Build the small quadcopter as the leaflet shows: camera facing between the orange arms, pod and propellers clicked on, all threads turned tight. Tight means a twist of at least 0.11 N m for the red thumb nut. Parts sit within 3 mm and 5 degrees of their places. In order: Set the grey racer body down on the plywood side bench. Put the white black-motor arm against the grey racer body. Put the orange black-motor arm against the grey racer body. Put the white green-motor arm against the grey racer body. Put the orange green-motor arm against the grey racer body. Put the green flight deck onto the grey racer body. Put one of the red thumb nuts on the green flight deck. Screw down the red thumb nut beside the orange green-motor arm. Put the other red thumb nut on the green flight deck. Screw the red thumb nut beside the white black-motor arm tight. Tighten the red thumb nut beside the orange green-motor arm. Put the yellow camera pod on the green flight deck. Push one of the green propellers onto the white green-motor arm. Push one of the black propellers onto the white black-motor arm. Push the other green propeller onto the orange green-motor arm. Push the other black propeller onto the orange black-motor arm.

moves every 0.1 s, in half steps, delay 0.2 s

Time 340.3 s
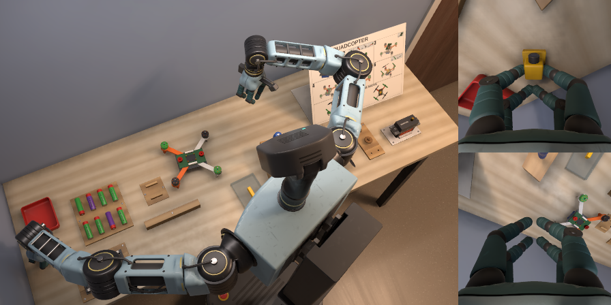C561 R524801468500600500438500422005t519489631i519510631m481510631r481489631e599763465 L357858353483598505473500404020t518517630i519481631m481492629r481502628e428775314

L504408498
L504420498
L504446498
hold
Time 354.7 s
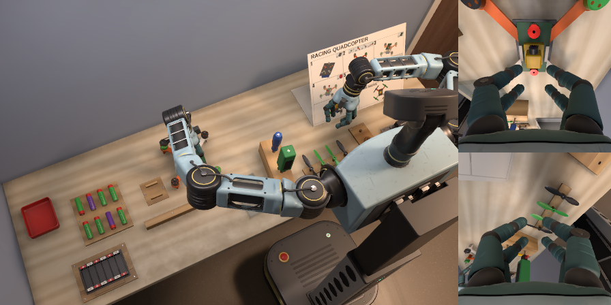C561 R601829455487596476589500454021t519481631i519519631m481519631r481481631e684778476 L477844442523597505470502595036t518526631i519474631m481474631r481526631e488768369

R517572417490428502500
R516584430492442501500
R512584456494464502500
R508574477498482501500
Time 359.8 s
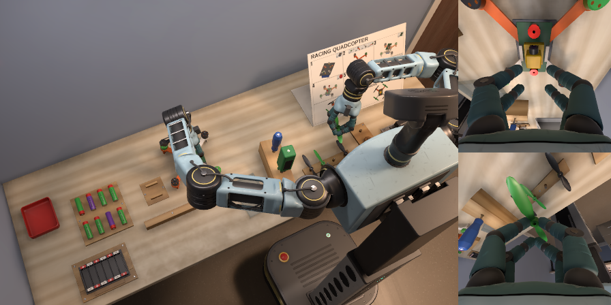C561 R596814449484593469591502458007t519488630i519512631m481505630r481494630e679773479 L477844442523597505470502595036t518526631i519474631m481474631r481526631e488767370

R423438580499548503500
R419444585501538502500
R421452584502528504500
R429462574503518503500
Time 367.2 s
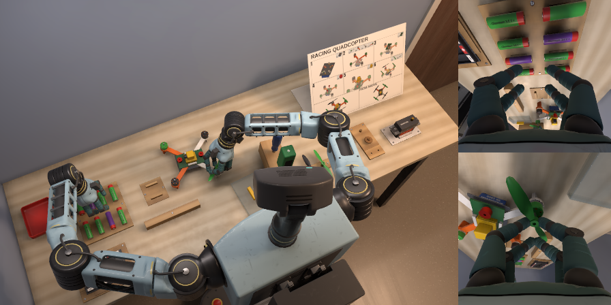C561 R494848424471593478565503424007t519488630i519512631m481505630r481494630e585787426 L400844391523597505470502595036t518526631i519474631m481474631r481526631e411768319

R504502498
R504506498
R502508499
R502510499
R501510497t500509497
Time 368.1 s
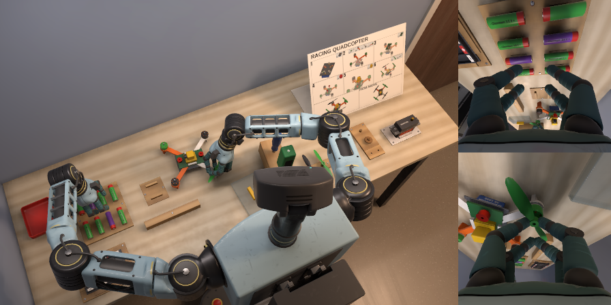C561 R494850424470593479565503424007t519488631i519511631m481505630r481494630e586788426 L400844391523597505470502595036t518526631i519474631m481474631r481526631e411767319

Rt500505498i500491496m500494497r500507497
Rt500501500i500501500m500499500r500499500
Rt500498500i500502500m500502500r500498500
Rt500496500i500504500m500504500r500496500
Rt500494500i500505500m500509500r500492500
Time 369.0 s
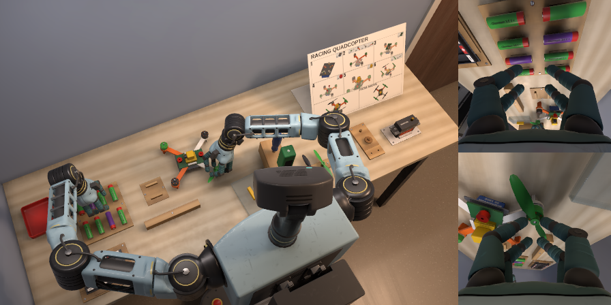C561 R494851424470593479565503424020t519481631i519518631m481515631r481485631e586788426 L400844391523597505470502595036t518526631i519474631m481474631r481526631e411768319

R502492499498498494500m500502500
R502488499497498493500r500499500
R502484499
R502486499
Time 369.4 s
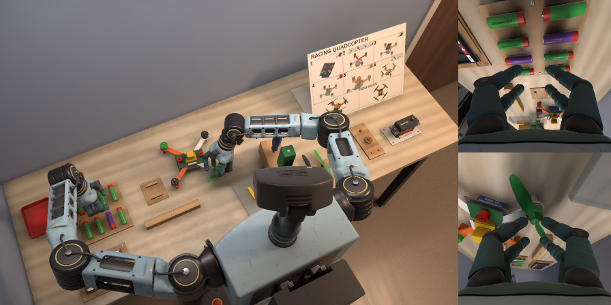C561 R494850424472593478565502424019t519483631i519518631m481517631r481483631e584787426 L400844391523597505470502595036t518526631i519474631m481474631r481526631e411768319

R502490499
hold
hold
hold
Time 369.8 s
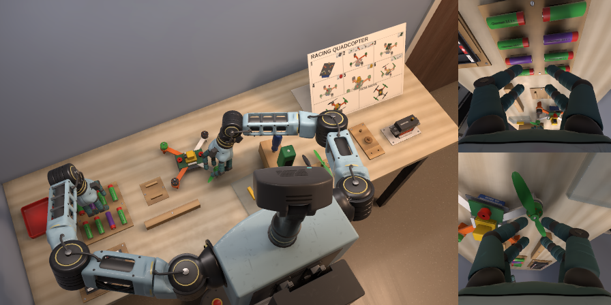C561 R494848425474594477565500424019t519483631i519518631m481518631r481483631e584787426 L400844391523597505470502595036t518526631i519474631m481474631r481526631e411768319

Rt500505500i500495500m500495500r500505500
hold
Rr500505500
Rt500505500i500495500m500495500r500505500
Rt500505500i500495500m500495500r500505500
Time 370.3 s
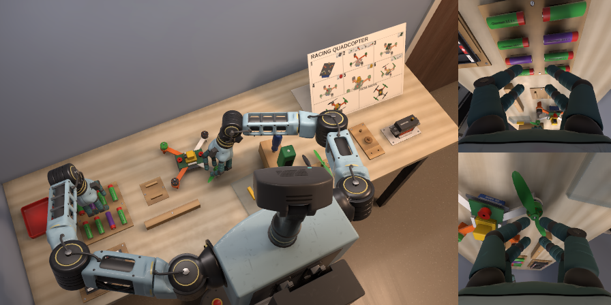C561 R494848424474594477565500424010t519487631i519514631m481514631r481487631e584787426 L400844391523597505470502595036t518526631i519474631m481474631r481526631e411768319

Rt500505500m500495500r500505500
Rt500505500i500495500m500495500r500505500
Rt500505500i500495500m500495500r500505500
Rm500496500
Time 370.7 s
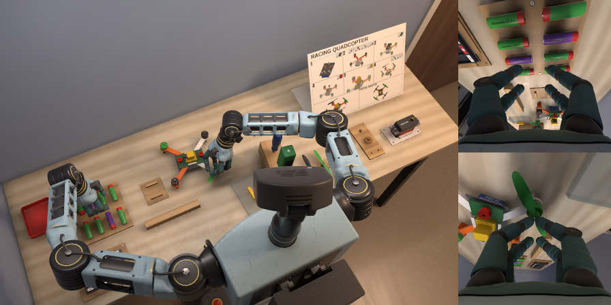C561 R494848424474594477565500424000t519493631i519509631m481509631r481492631e584787426 L400844391523597505470502595036t518526631i519474631m481474631r481526631e411768319

R502504499t500507497i500489495m500489495r500512495
R502512499t500504498i500494497m500494497r500507497
R502520499t500504498i500494497m500494497r500507497
R504526498t500509496i500487494m500487494r500513493
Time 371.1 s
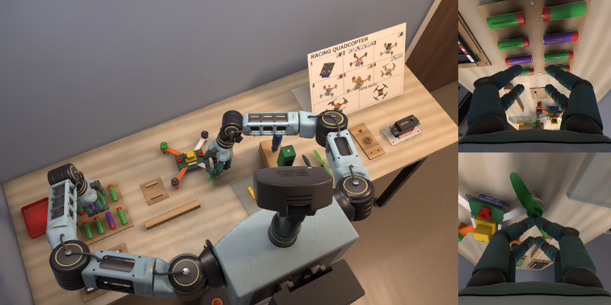C561 R494849425474594477566500424000t519495631i519507631m481506631r481494631e584787426 L400844391523597505470502595036t518526631i519474631m481474631r481526631e411767319

R504532498t500519489i500471482m500471482r500529481
R504534498t500528481i500460468m500460467r500540466
R504526498t500529480i500459466m500460466r500540465
R504516498r500540465
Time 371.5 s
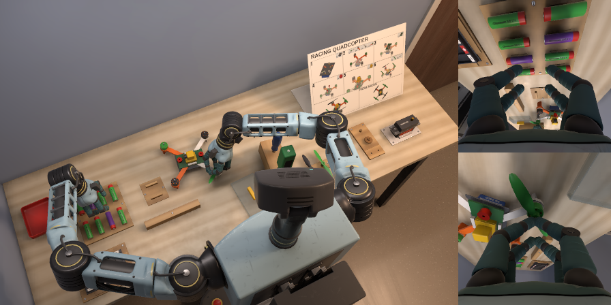C561 R493849424473594478566501424000t519495631i519507631m481505631r481495631e583787426 L400844390523597505470502595036t518526631i519474631m481474631r481526631e411767319

R504506498
R504498498498500501500
hold
R506496498
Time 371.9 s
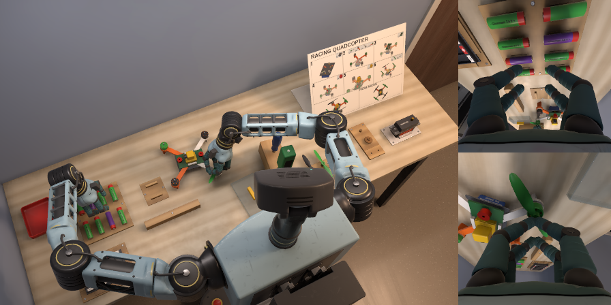C561 R493849425474594478566500424000t519495631i519507631m481505631r481496631e583787426 L400845391523597505470502595036t518526631i519474631m481474631r481526631e411768319

hold
Rt500525484i500464474m500466474r500535473
Rt500519489i500471482m500473482r500528481
Rt500522487i500468479m500470479r500531478
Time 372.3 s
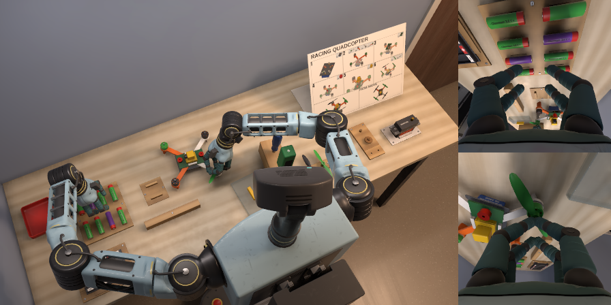C561 R494849424474594477566500424000t519495631i519507631m481505631r481496631e584787426 L400844391523597505470502595036t518526631i519474631m481474631r481526631e411768319

R502498499t500519489i500471482m500473482r500528481
Rt500507495i500486492m500487492r500513492
Rt500493500i500504499m500506499r500494499
Rt500487500i500511500m500513500r500487500
Rt500486501i500514501
Rt500491501i500511501m500509501
Rt500497500i500505500
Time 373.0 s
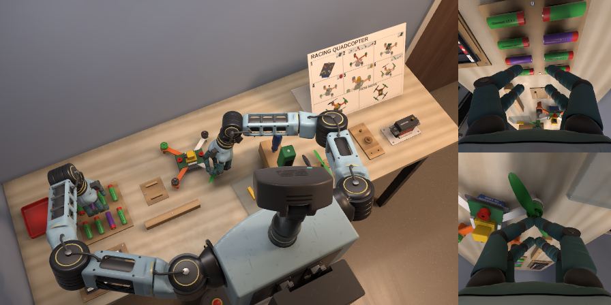C561 R494849424474594478566500424013t519484631i519514631m481514630r481487631e584787426 L400844391523597505470502595036t518526631i519474631m481474631r481526631e411767319

Ri500501500
R504502498
R504508498
R506512498
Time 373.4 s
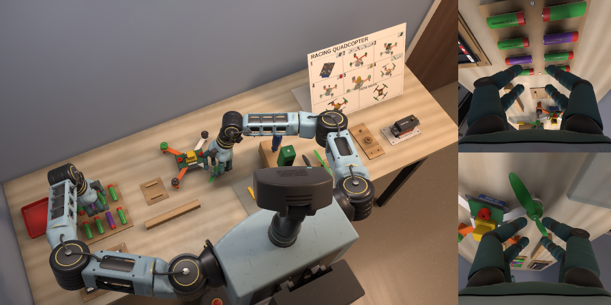C561 R494849424474594478566500424021t519482631i519519631m481518631r481482631e584787426 L400844391523597505470502595036t518526631i519474631m481474631r481526631e411767319

R504512498
R504508498
hold
hold
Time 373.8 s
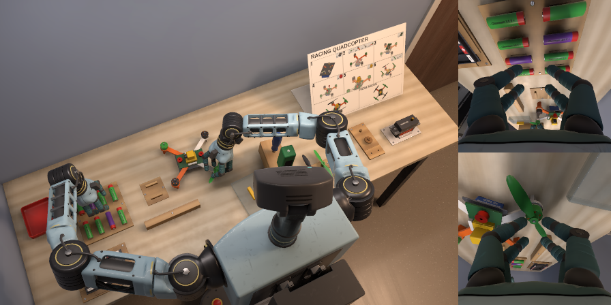C561 R494851424474594478566500424021t519482631i519519631m481518631r481482631e584788426 L400844391523597505470502595036t518526631i519474631m481474631r481526631e411767319

hold
Rt500504500i500495500m500495500r500505500
hold
Rt500504500i500495500r500505500
Rt500504500i500495500m500495500r500505500
Rt500504500i500495500m500495500r500505500
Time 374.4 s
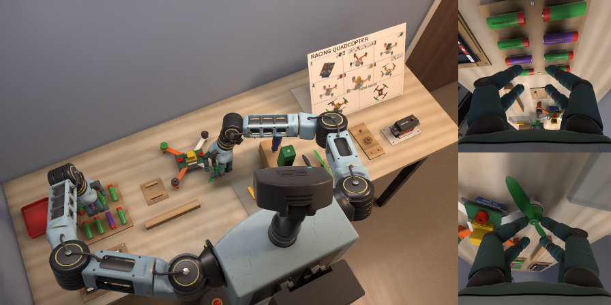C561 R494851424474594478566500424014t519485631i519515631m481514631r481486631e584788426 L400844391523597505470502595036t518526631i519474631m481474631r481526631e411767319

Rt500499500i500495500r500505500
Rt500499500i500500499m500495500r500505500
Ri500500499m500495500r500505500
R502500499r500504500
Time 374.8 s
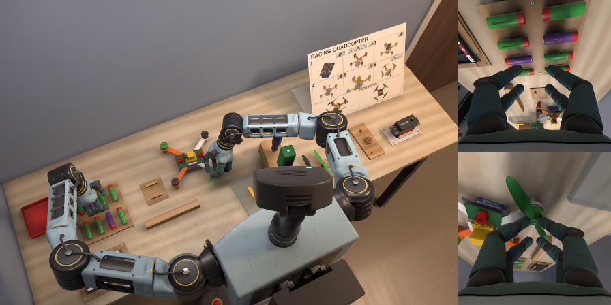C561 R494851424474594478566500424011t519485631i519512632m481509631r481492631e584788426 L400844391523597505470502595036t518526631i519474631m481474631r481526631e411767319

Rt500503499i500494498m500497498r500503498
Rt500506498i500489497m500493496r500508496
Rt500509496i500484494m500488493r500512493
R502498499i500485494m500489494
R502494499
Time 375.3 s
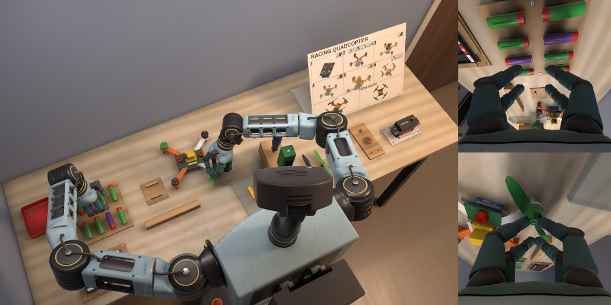C561 R494851424474594478566500424009t519486631i519512631m481506630r481494630e584788426 L400844391523597505470502595036t518526631i519474631m481474631r481526631e411768319

R502490499t500508497
R502490499
hold
hold
hold
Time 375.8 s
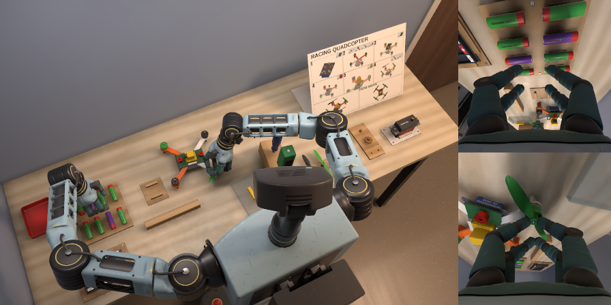C561 R494850424474594477565500424008t519487630i519511631m481506630r481495630e584787426 L400844391523597505470502595036t518526631i519474631m481474631r481526631e411768319

hold
R504502498
R504506498
hold
R502502499
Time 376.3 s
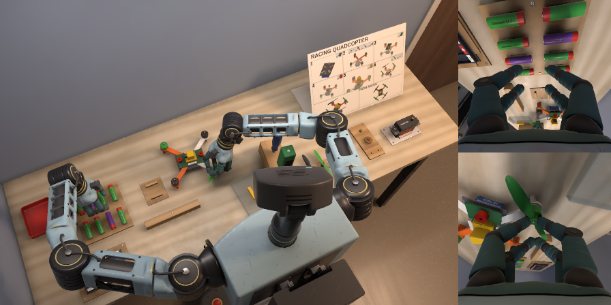C561 R494850424474594477566500424008t519487630i519511631m481506630r481495630e584788426 L400844391523597505470502595036t518526631i519474631m481474631r481526631e411767319

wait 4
Rt500504499i500493498m500495498r500505498
Rt500499500i500499500m500501500r500501500
Rt500498500i500502500m500502500r500498500
Rt500496500i500504500m500504500r500496500
Rt500493500i500508499m500509500r500489500
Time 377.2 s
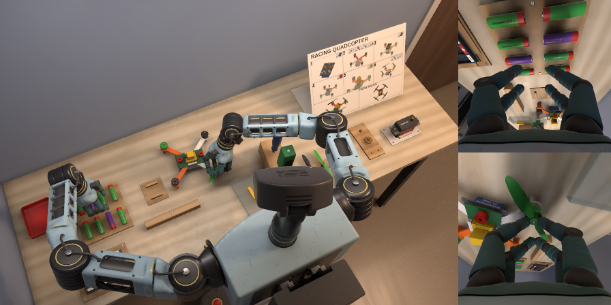C561 R494851424474594478566500424011t519485631i519513632m481508630r481493631e584788426 L400844391523597505470502595036t518526631i519474631m481474631r481526631e411768319

Rt500495500m500509500r500489500
Rt500499501i500505500m500508501
Rt500501500i500502500r500495500
hold
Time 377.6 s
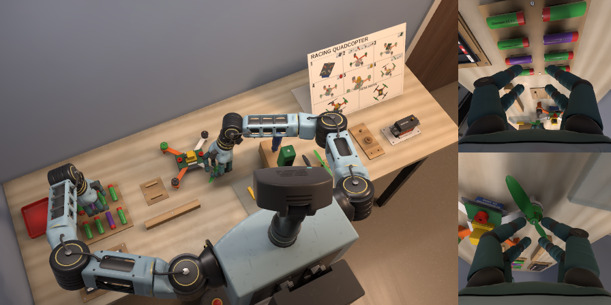C561 R494851424474594478566500424023t519480631i519519631m481516630r481484631e584788426 L400844391523597505470502595036t518526631i519474631m481474631r481526631e411768319

Rm500502500
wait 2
R504478498 L508474499500502500500t500495500i500504500m500505500r500495500
R504456498 L514450498500508500500
R507424501502500499500 L536422498502518499500t500495500i500504500r500495500
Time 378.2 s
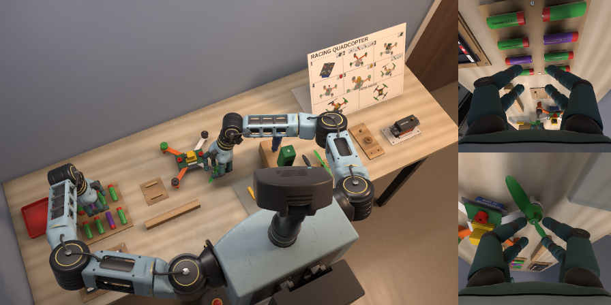C561 R494850424474594478566500424022t519481631i519519631m481519631r481482631e584788426 L400844391523597505470502595034t518525631i519474631m481475631r481525631e411767318

R514402503503500497500 L559410495501530497500t500497500i500504500m500504500r500496500
R534386507507500491500 L582408493500540496500t500496499i500505499m500505499r500494499
R554384514511500485500 L599414493500546496500t500489496i500517495m500517494r500483494
R575390522516500480500e537430510 L612424492499548494500t500496499i500504499m500505499r500495499
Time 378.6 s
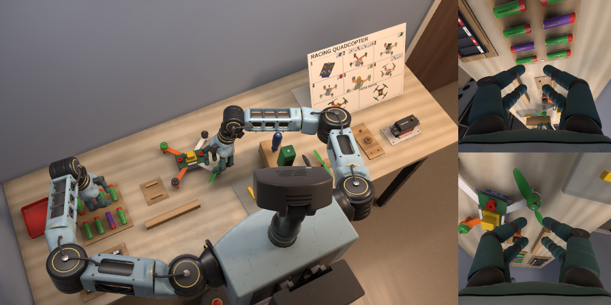C561 R496836425475595479565501424022t519481631i519519631m481519631r481482631e586781428 L407830390525597503484502599024t518520631i519479631m481480631r481520631e410764315

R592402528517500480500 L621434492499548494500t500502501i500498501m500497501r500503501
R605414533517500480500 L626442490499546494500m500492503
R615426536516500480500 L631448490499546494500i500495502e503480523
R621434540514500481500 L634452488499544494500e505478533
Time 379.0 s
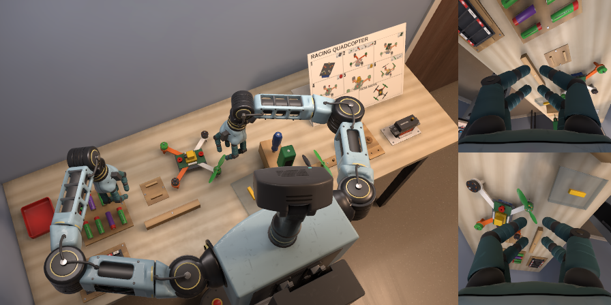C561 R510819429485598489565501424022t519481631i519519631m481519631r481482631e594770429 L426819389527596496511501599018t518517631i519483630m481484630r481516630e410761315

R626442542512500482500 L637456490499540494500
R631450542511498485500 L639462489498538494500
R633456541510500487500 L641464488498534494500
R631462542507500491500 L643466489498532494500
